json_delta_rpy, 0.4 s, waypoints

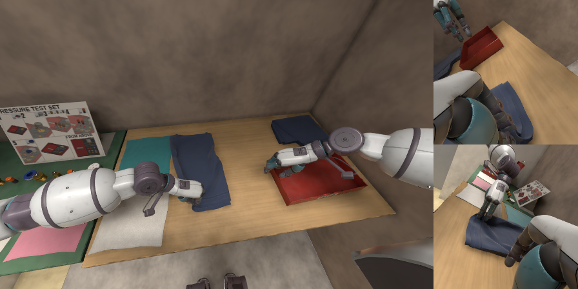R 428 -282 152, 4 21 -98, 24 95 21, 30, tips 21 23 153, 22 93 155, 9 54 93. L 392 59 44, 1 -5 -100, -6 100 -5, 0, tips 21 -46 154, 31 -64 155, 6 -61 154. Base. Camera 157 -9 696, 64 -7 -77, -12 -99 0

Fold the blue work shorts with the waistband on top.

{"right": {"position": {"x": -0.3, "y": 0.5, "z": -0.4}, "thumb": {"thumb_x": 0.0, "thumb_y": 0.4, "thumb_z": -0.4}, "index": {"index_x": -0.3, "index_y": 0.4, "index_z": 0.2}, "middle": {"middle_x": 0.0, "middle_y": 0.0, "middle_z": 0.1}}, "left": {"position": {"x": -0.7, "y": -6.0, "z": 26.0}, "thumb": {"thumb_x": 4.2, "thumb_y": -33.8, "thumb_z": -14.5}, "index": {"index_x": -3.1, "index_y": 23.4, "index_z": -10.9}, "middle": {"middle_x": 0.7, "middle_y": 9.2, "middle_z": -4.8}}, "base": {"forward": 0.1, "left": 0.0, "turn_left": 0.0}}
